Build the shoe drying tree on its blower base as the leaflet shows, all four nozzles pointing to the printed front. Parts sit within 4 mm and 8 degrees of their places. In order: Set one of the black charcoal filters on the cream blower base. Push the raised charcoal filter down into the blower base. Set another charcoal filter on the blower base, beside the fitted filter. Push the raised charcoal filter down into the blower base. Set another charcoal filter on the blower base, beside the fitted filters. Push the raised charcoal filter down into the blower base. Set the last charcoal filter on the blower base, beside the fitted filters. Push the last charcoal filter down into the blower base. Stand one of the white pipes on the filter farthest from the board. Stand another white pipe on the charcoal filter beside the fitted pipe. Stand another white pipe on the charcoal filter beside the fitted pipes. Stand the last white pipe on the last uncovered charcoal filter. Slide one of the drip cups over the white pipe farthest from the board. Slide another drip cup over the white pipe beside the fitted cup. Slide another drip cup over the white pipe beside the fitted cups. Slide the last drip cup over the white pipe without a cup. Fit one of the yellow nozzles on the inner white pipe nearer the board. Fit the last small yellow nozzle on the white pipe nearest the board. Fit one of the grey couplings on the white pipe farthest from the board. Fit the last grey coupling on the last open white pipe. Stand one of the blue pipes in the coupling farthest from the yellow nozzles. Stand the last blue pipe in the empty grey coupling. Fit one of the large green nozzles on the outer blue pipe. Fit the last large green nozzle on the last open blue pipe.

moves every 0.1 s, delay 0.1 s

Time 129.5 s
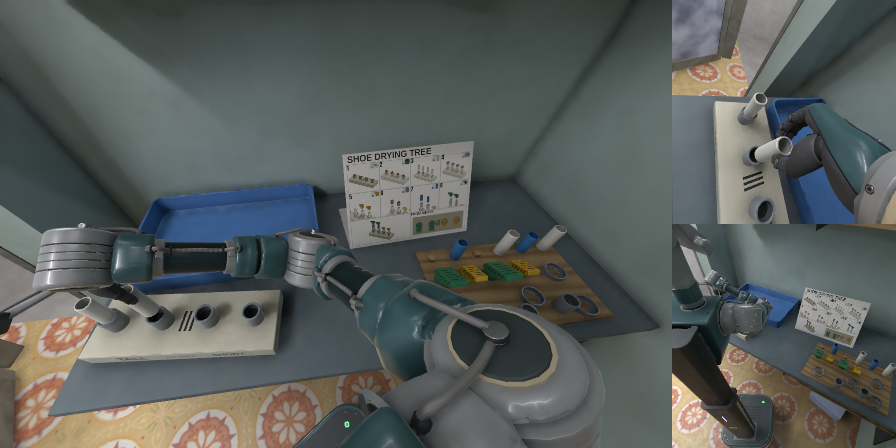C549 R394612301500600501419500558024t515525624i524564625m506566625r490543556l478542551e487595311 E463548

R500510498
R500508499
R500507499
R500506499
R500505499
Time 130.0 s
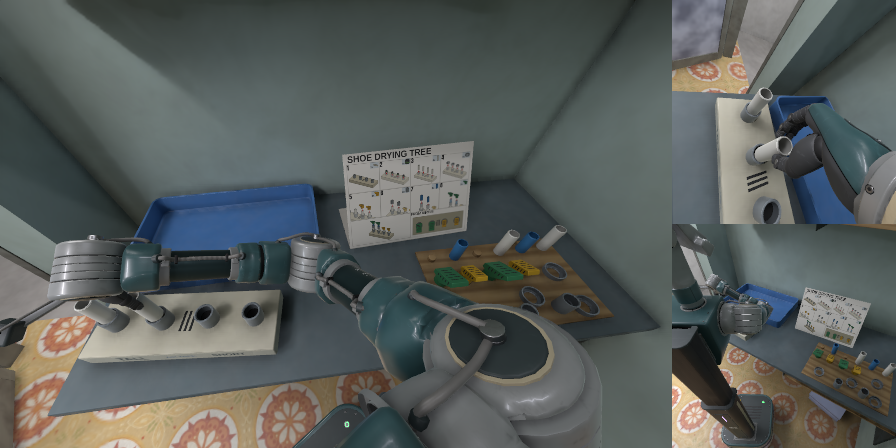C549 R394617301500600501419500558024t515525624i524564625m506566625r490543556l478542551e488598310 E463548

R500504499
hold
hold
hold
R500504499t502520495i498490497m500489496r500500501
R499506499t503531489i497485494m500484493
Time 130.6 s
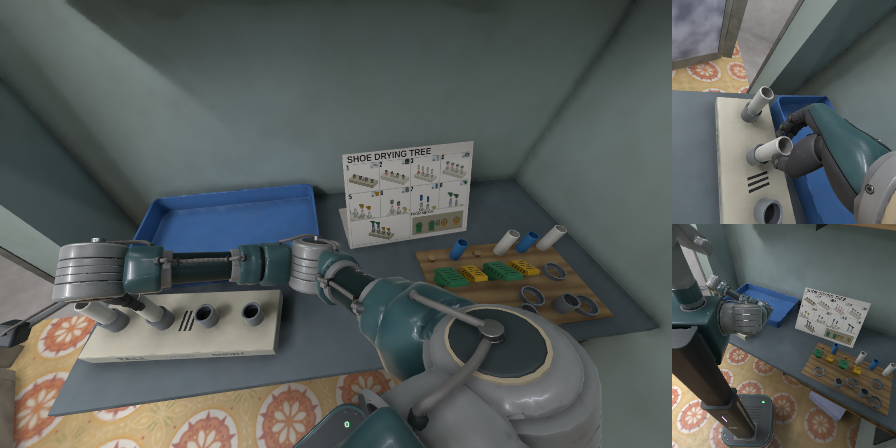C549 R394618301500600501419499558024t515525624i524564625m506566625r490543556l478542551e488598310 E463548

R499509498t503532488i497484494m500483493
R500512498t503532488m499483493r500500499
R501514499
R501515499t504532488
R500515499
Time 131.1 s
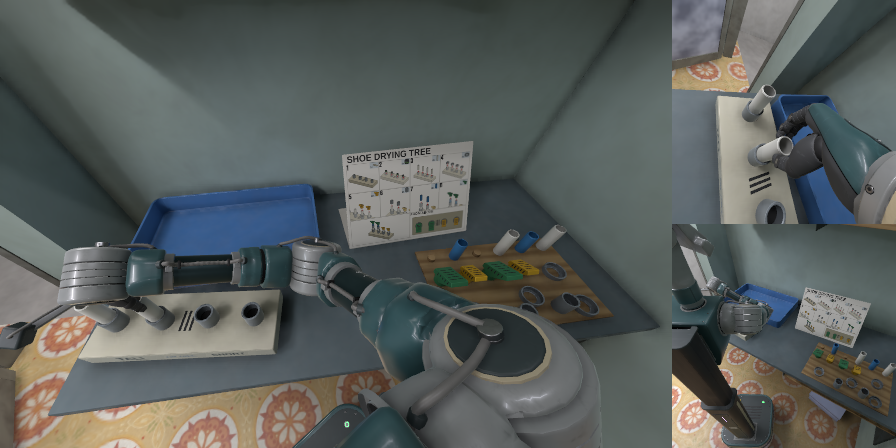C549 R394621301500600501419499558023t514526624i523563625m506565625r490543556l478542551e489600309 E463548

R500514499
R501512499
R501510499
R501506499500500499500
R501503499
